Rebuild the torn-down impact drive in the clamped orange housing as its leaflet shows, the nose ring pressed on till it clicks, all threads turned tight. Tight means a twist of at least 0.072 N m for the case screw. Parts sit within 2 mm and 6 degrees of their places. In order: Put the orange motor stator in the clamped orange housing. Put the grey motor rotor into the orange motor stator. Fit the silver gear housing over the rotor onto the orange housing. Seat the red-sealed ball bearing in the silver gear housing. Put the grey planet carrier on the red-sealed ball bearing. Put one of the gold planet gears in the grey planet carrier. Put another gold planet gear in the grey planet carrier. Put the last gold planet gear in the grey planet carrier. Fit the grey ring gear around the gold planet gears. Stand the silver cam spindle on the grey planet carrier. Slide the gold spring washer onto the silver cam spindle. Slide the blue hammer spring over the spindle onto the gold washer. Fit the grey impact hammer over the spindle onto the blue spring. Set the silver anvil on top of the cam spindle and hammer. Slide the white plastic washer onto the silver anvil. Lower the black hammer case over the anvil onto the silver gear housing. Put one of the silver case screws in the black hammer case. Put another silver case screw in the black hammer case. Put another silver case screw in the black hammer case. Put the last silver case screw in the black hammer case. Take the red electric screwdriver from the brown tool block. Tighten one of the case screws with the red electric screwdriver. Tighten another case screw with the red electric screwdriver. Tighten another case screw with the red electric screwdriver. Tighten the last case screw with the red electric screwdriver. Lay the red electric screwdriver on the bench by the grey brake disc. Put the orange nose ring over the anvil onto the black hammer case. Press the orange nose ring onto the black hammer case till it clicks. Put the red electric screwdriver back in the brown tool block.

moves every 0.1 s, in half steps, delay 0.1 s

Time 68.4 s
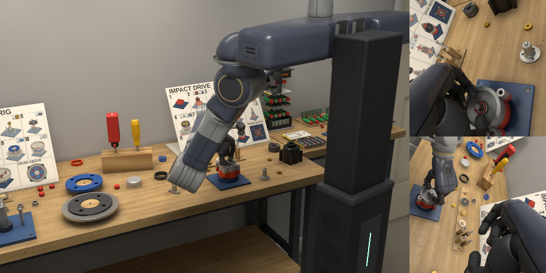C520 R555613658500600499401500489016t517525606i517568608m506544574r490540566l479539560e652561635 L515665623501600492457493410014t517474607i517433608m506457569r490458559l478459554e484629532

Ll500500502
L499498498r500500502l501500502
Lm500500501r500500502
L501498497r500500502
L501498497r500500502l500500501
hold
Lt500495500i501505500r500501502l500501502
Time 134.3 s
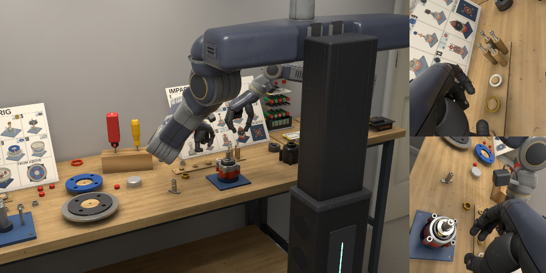C520 R529633634499600502400500493026t515526624i524567625m506568625r490541564l479539558e631595625 L497665656500600499447500415026t516482607i516424608m506457574r490459566l479461560e469619559

R563448557497496499500e531474494 L506520506502498499500
R563448557r500499501e525474495 L502504499
R562450555499498498500e521472497 L499498498
R558452552499498498500e516472500
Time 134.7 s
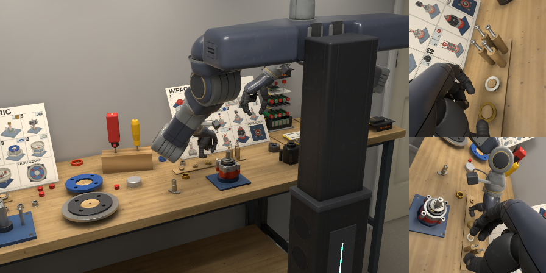C520 R546620649500600500400500490026t515526624i524567625m506568625r490540566l479539560e640587623 L499671658501600500449500414026t516482607i516424608m506457574r490459566l479461560e471619561

R548460542499498498500
R535470531499498498500
R518484515
hold
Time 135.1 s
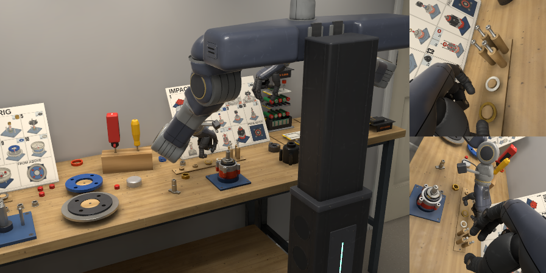C520 R555613657500600499401500489026t515526624i524567625m506568625r490540566l479539560e642584623 L499671658501600500449500414026t516482607i516424608m506457574r490459566l479461560e471619561

hold
hold
hold
R498498496
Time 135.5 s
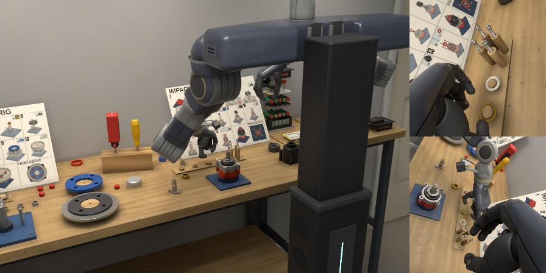C520 R556613658501600499401501489026t515526624i524567625m506568625r490540566l479539560e642584623 L499671658501600500449500414026t516482607i516424608m506457574r490459566l479461560e471619561

R495498496 L498496496
hold
hold
hold
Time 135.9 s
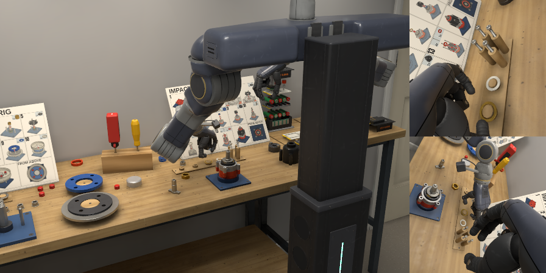C520 R555613658501600499401501489026t515526624i524567625m506568625r490540566l479539560e641583623 L499671658501600500449500414026t516482607i516424608m506457574r490459566l479461560e471619560

R501500497t500495501i500505501m500505500 L499514498500490500500
Rt500491501i500509501m500509500 L498530501500482500500
Ri500508500 L499538498500488500500
Rt500495500 L499534498500494500500
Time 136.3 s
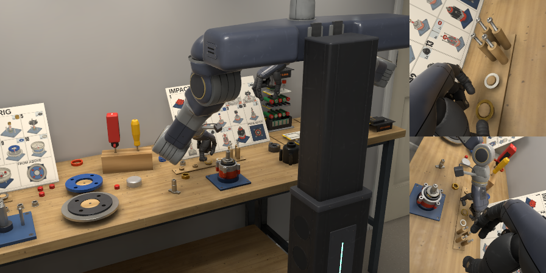C520 R555613658501600499401501489039t515520625i524574626m506574625r490540566l479539560e642584623 L499676659501600500456500410026t516481607i516424608m506457574r490459566l479461560e472620560

L499520498
hold
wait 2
Lt500495500i500505500
hold
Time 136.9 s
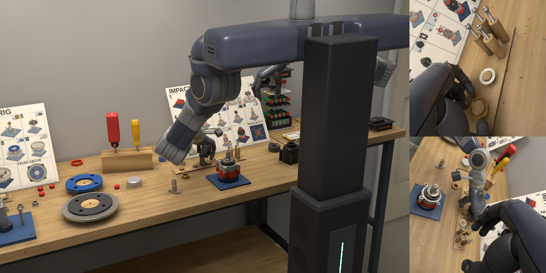C520 R555613658501600499401501489045t515517625i524577625m506576625r490540566l479539560e642584623 L498679659501600500458500409025t516481607i516425608m506457574r490459566l479461560e473621560

Li500505500
Li500505500
Li501505500
Lt501498500i501505500
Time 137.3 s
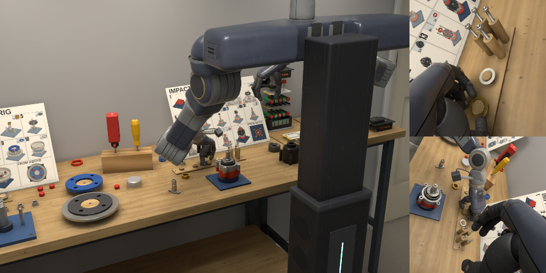C520 R555613658501600499401501489045t515517625i524577625m506576625r490540566l479539560e642584623 L498679659501600500458500409017t516476607i517432608m506457574r490459566l479461560e473621560

Lt501497500i500501500
Lt500499499i500501499
Lt500497498i500503498m500500497r500500497l501500498
hold
